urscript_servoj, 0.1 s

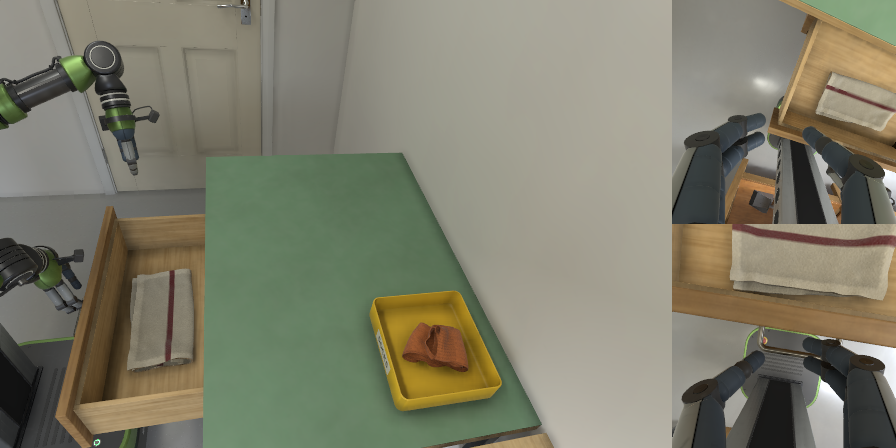R joints -58 -26 95 34 -35 105, 215 11 783, 27 7 -96, 25 -97 0, 41, tips 0 -30 145, 12 28 146, -12 28 146. L joints 24 -17 123 42 -108 93, 341 261 972, 0 0 -100, 26 -97 0, 40, tips 0 29 146, 12 -28 146, -12 -28 147. Torso joints 768. Base. Camera 590 -665 1664, 22 68 -70, 97 -20 12
servoj([-1.0128, -0.4538, 1.6564, 0.5944, -0.6104, 1.8375]) # right
rq_move(172) # right
set_thumb([0.000, -0.030, 0.145]) # right
set_index([0.012, 0.028, 0.146]) # right
set_middle([-0.012, 0.028, 0.146]) # right
servoj([0.4228, -0.3000, 2.1398, 0.7296, -1.8769, 1.6224]) # left
rq_move(173) # left
set_thumb([0.000, 0.029, 0.146]) # left
set_index([0.012, -0.028, 0.146]) # left
set_middle([-0.012, -0.028, 0.147]) # left
set_torso([0.768])
set_base([0.000, 0.000, 0.0000])

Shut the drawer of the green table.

servoj([-0.8868, -0.4128, 1.6152, 0.6385, -0.6009, 1.6958]) # right
set_middle([-0.012, 0.029, 0.146]) # right
servoj([0.4223, -0.2986, 2.1383, 0.7295, -1.8768, 1.6230]) # left
rq_move(174) # left
set_thumb([0.000, 0.030, 0.146]) # left
set_index([0.012, -0.029, 0.146]) # left
set_middle([-0.012, -0.029, 0.146]) # left
